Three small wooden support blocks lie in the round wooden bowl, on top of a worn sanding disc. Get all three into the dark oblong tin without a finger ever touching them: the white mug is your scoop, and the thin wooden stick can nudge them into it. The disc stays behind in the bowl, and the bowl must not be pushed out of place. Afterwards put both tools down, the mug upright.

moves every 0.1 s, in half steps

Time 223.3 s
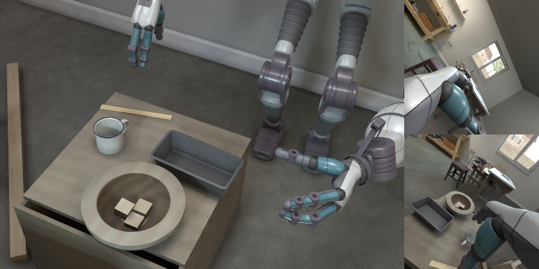C545 R472706538500600499467499406119t521486652i530630654m506630655e471629676 L546683403401488505504506600119t521513652i530370654m506370654e669719515

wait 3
L498498500502500502500
L498498502505500505500e500500500
L496498503509502507500e502500500
L496498503511502506500e504498497
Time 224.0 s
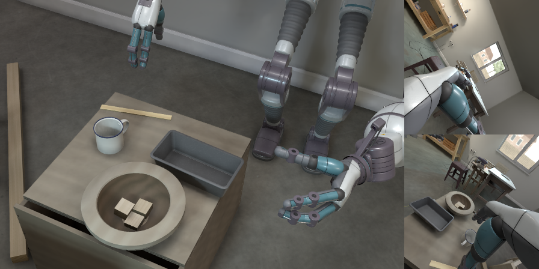C545 R472706538500600499467499406119t521486652i530630654m506630655e471629676 L546682403401486505504503600119t521513652i530370654m506370654e669719515

L494496503511502508500
L495496505512502512500e502500500
L493498505516502514500e504500499
L493496505518502514500e504498497
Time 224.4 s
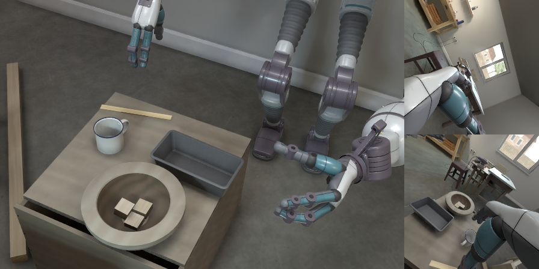C545 R472706538500600499467499406119t521486652i530630654m506630655e471629676 L545681404402479505506496600119t521513652i530370654m506370654e669719515

L493494505520502515500e502500500
L491494507521502517500e502500500
L491496507523504521500e502500500
L491494507526504523500e502498500
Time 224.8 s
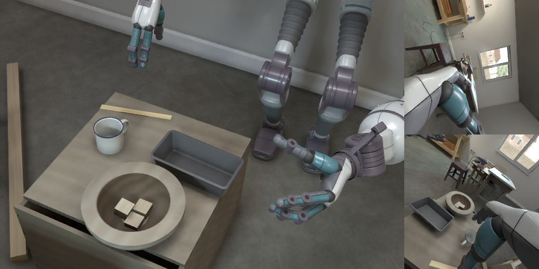C545 R472706538500600499467499406119t521486652i530630654m506630655e471629676 L543680405406466502509480598119t521513652i530370654m506370654e670719515

L491496507528506522500e502498500
L491496507528506524500e502500500
L491498509530506526500e504500499
L489500510532506528500e504500499
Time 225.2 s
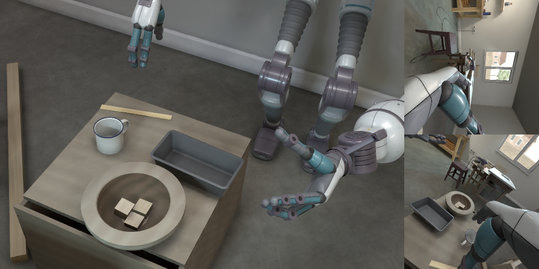C545 R472706538500600499467499406119t521486652i530630654m506630655e471629676 L542678407413451498518463591119t521513652i530370654m506370654e670719514

L492498511534506527500e504498499
L492498511535508529500e504500499
L492500511535508531500e504500499
L490502512537508533500e502500500
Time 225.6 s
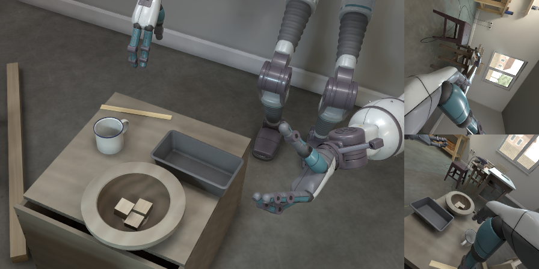C545 R472706538500600499467499406119t521486652i530630654m506630655e471629676 L541677408424436488531447579119t521513652i530370654m506370654e671718514

L490504514537510533500
L490504516539510535500
L492508515539510535500e499502506
L489510520542512536500e503502504
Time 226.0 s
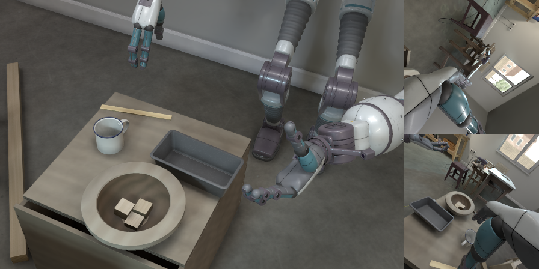C545 R472706538500600499467499406119t521486652i530630654m506630655e471629676 L539678411439426473550437560119t521514652i530370654m506370654e671719515

R500500500 L494508515540512537500e515494490
L491514520542514538500e504500499
L489514522542514538500e506498499
L487516524542516540500e506498497
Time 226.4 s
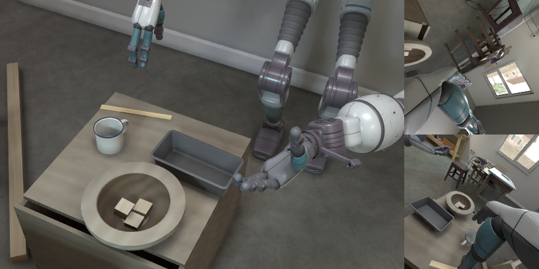C545 R472706538500600499467499406119t521486652i530630654m506630655e471629676 L538680414456422455570439536119t521514652i530370654m506370654e672718514

L487516524542516540500e506498497
L488518526542518540500e508498497
L488518528544518540500e508496499
L486518530542520540500e508496499
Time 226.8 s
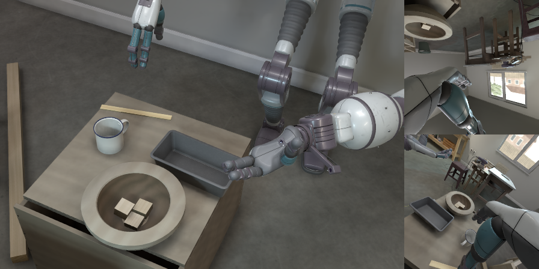C545 R472706538500600499467499406119t521486652i530630654m506630655e471629676 L537684418470429437588454510119t521514652i530370654m506370654e673718514

L486520530542520540500e508498497
L485522533542520538500e508498497
L485520535542520538500e508498497
L483518537542520540500e508496497
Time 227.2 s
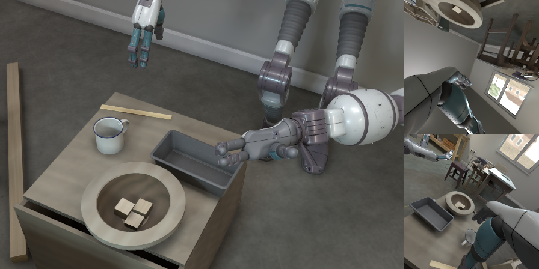C545 R472706538500600499467499406119t521486652i530630654m506630655e471629676 L535688423477441422597476490119t521514652i530370654m506370654e675718514

L483520539540522539500e508498497
L481518539540522539500e508498497
L482518541540522537500e508498497
L482516541540522537500e506496497
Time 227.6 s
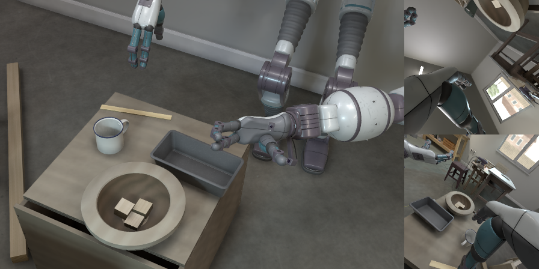C545 R472706538500600499467499406119t521486652i530630654m506630655e471629676 L531693432478462410595512472119t521514652i530370654m506370654e675717514

L484516543538524537500e508498499
L484514543536524537500e508498497
L486512542536522535500e508498497
L486510542533522534500e506496497
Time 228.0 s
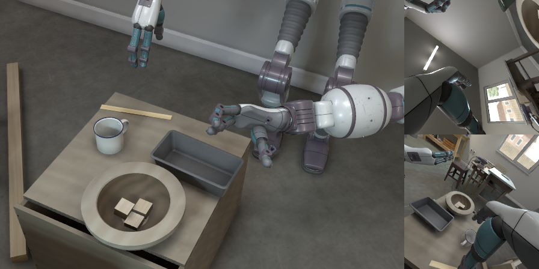C545 R472706538500600499467499406119t521486652i530630654m506630655e471629676 L527697440470481406583543465119t521514652i530370654m506370654e677717514

L486510542533522532500e506498499
L486508542531522530500e506498497
L488506540530522528500e506498497
L490504540528520528500e506498497
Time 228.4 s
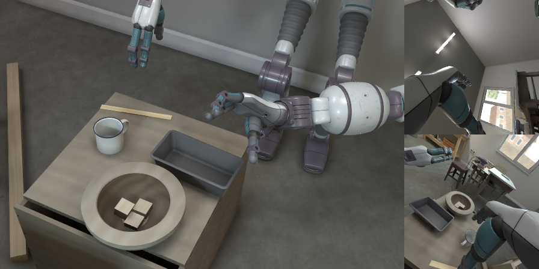C545 R472706538500600499467499406119t521486652i530630654m506630655e471629676 L525699449459494409566566466119t521514652i530370654m506370654e678717514

L491504538528520526500e504498499
L491504538526520525500e504498499
L493502533524518523500e504498499
L495502533524516523500e504500497
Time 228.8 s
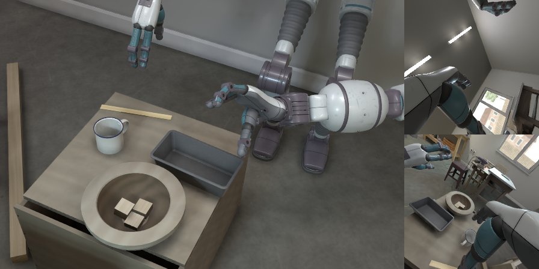C545 R472706538500600499467499406119t521486652i530630654m506630655e471629676 L522700457447503415549582472119t521514652i530370654m506370654e679717514

L494500529521516521500e502500498
L496500529519516519500e504500499
L496498525516514516500
L497500523514512514500
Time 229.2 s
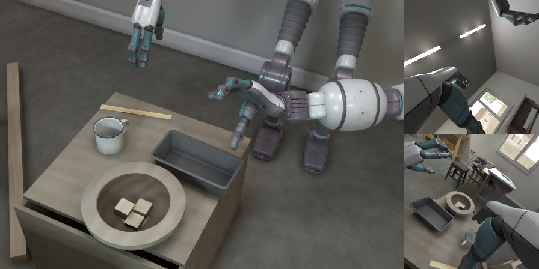C545 R472706538500600499467499406119t521486652i530630654m506630655e471629676 L521700462439507421536591480119t521514652i530370654m506370654e679717514

L497498521514510514500
L499500518512510512500
L498498514509508509500e501500504
L499498510507506507500
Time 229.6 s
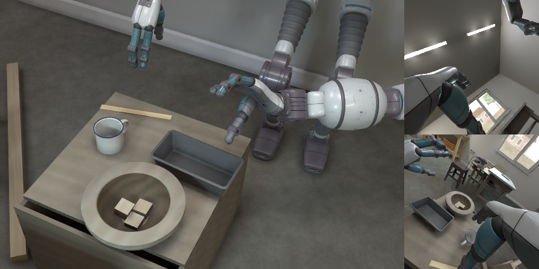C545 R472706538500600499467499406119t521486652i530630654m506630655e471629676 L521700466432509427527595486119t521514652i530370654m506370654e680716514

L499498510505504505500
L501500506505504503500
L500502502502502502500
hold
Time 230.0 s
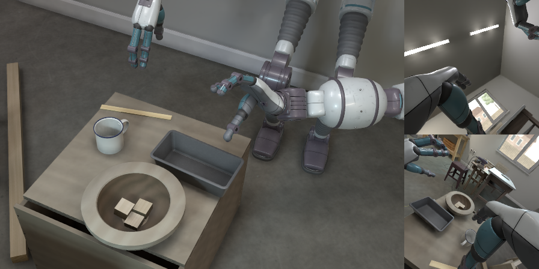C545 R472706538500600499467499406119t521486652i530630654m506630655e471629676 L521700468430509429524596489119t521514652i530370654m506370654e680716514

L498500500
hold
hold
hold
Ri499500500m500495500
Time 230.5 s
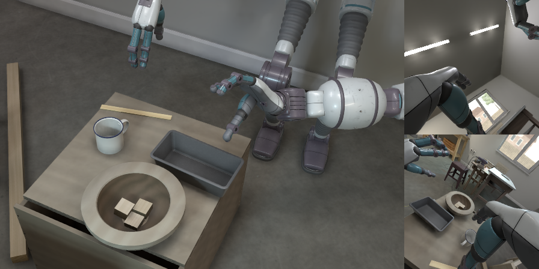C545 R472706538500600499467499406119t521486652i530630654m506630655e471629676 L520700468430509429524597489119t521514652i530370654m506370654e680716514

Ri496500500m500471496
Ri494500499m501438475
Ri493500499m502438452
Rm502462449
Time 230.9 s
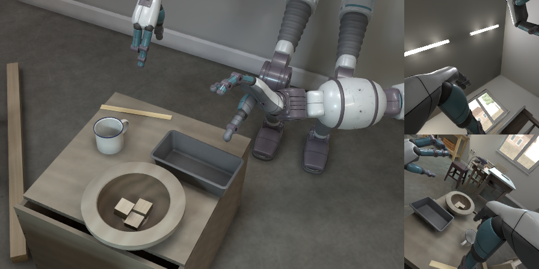C545 R472706538500600499467499406089t521486652i523629653m507561617e471629676 L520700468430509429524597489119t521514652i530370654m506370654e680716514

Rm502486470
Rm501496490
Rm500498494
hold
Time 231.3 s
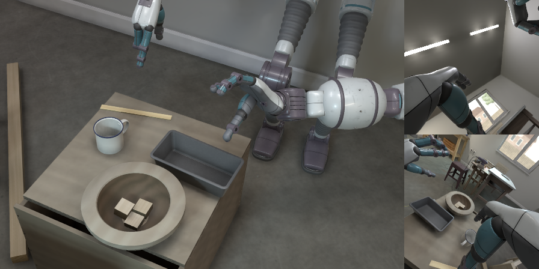C545 R472706538500600499467499406086t521486652i521629653m508554595e471629676 L521700468430509429524597489119t521514652i530370654m506370654e680716514

Rm500500496
R498506502t500503501i500490502
R495518505500498500500t500507501i500486502
R489534510t500509501i500485501
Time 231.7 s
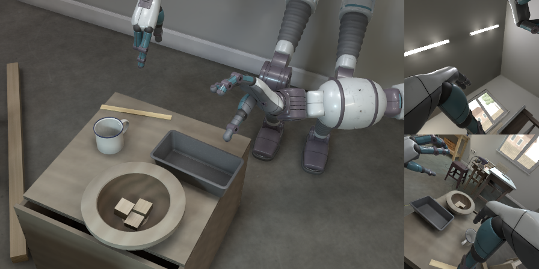C545 R472709539500600499468499405074t522492653i522617655m508554593e471629676 L521700468430509429524597489119t521514652i530370654m506370654e680716514

R486548514500496500500t500510500i500489500
R486556516500496500500t500510500i500490500
R484560516500494500500t500510500i500490496
R482564517500494500500t500510500i501489490
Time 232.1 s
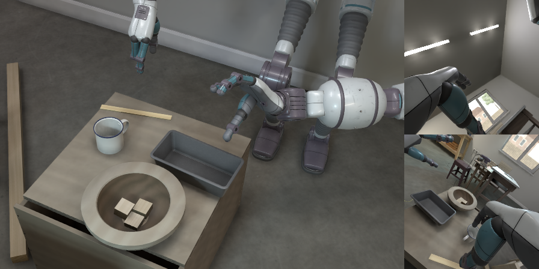C545 R469718541500600499470499405057t522503653i522605653m508554593e472630676 L521700468430509429524597489119t521514652i530370654m506370654e680716514

R481568519500494500500t500510499i502490485e493498493
R481570519500496500500t500510493i502491485
R481570519500494500500t501511486i501497492
R481570519500494500500t502511482i501497497
